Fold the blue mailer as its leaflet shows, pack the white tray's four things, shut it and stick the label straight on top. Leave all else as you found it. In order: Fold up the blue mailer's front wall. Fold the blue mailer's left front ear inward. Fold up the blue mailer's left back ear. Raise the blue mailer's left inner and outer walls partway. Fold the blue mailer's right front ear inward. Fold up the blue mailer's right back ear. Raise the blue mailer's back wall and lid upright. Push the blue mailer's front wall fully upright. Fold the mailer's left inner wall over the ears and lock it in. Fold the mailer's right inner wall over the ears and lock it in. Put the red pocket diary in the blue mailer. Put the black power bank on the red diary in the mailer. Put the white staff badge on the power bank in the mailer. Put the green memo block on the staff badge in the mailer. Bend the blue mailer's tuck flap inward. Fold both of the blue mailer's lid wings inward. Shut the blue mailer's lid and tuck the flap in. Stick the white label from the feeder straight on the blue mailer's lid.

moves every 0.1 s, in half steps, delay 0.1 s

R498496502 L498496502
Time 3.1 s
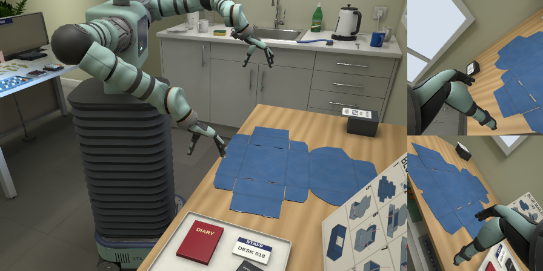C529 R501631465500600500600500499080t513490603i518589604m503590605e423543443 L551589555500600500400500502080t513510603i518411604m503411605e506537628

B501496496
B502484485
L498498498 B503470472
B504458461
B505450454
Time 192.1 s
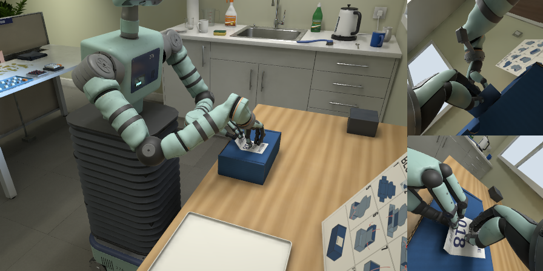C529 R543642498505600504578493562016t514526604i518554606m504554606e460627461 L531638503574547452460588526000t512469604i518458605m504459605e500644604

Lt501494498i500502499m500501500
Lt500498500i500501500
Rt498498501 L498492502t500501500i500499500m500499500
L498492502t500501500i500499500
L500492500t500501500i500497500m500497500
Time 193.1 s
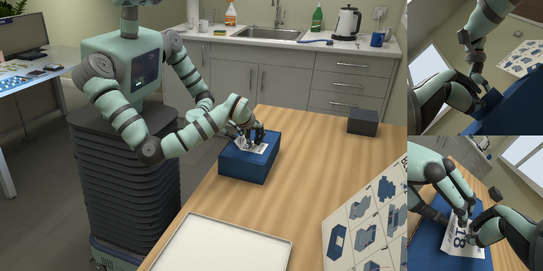C529 R543642498505600504578493562016t513526605i518554606m504554606e460627461 L531636503574547452460588526020t513480604i518447605m503448605e500644604

L500496500t500512499
Rt498496501 L502494500
Rt498496500 Lt500503500
Lt499500501
Lt499498501
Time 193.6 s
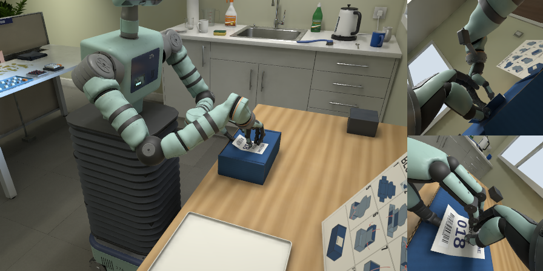C529 R543642498505600504578493562016t513525604i518554606m504554606e460627461 L531636503574547452460588526043t514494603i518438605m503438605e501643604

Lt499496501
Rt497496501 Lt499496500
L500498500t499498500i500501500m500502500
Rt497495501 L488496505t499494500i500504500m500504500
L475494512
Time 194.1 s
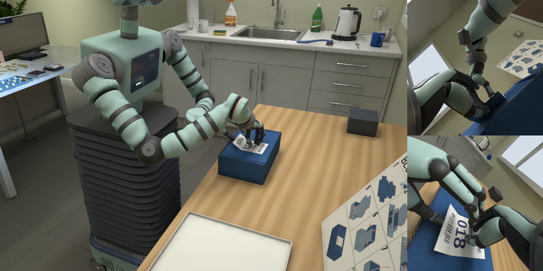C529 R543642498505600504578493562016t513525604i518554606m504554606e460627461 L531636503574547452460588526039t513490604i518438605m503439605e501643604

L465488516502500502500t500494500
L463484515503498508500t500494500e484510501
L475480508511492521500t500495500e479512482
L492474501518488533500t500499500
L509484493521488538500t501492498i500505499m500503499
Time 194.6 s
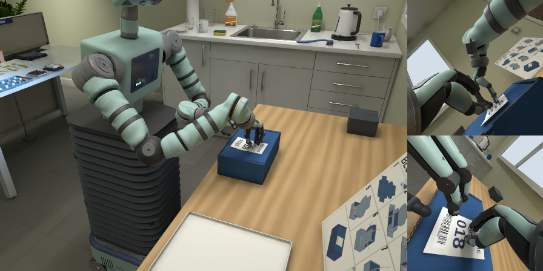C529 R543642498505600504578493562017t513524605i518554606m504554606e460627461 L524632507568562460446579530027t513482604i518442605m503442605e494647601

L521500487521488540500t500499500i500499500m500499500
L531508484521486540500t500492499i500503500m500502500
R500504498t496496501 L535514482521488538500t499502501i500498501m500499501e481492430
R506492494 L525516486512492523500e497490458
R513480491t495497500 L515514493503496508500
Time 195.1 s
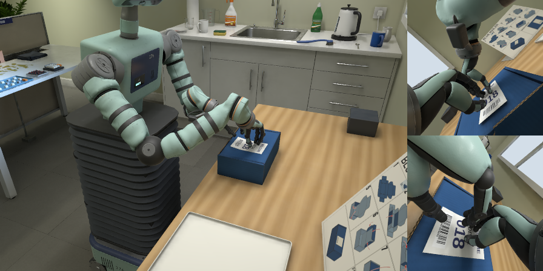C529 R543642498505600504578494562018t513524605i518554606m504554606e460627462 L530635503547586479422551535022t513477604i518443605m503443605e487647586

R523480490t499500500 L512512497i500499500
R529492488t502503500 L508512499
R521506491t503503500 L508514499
R508518499 L508514497
R502514500 L504508498
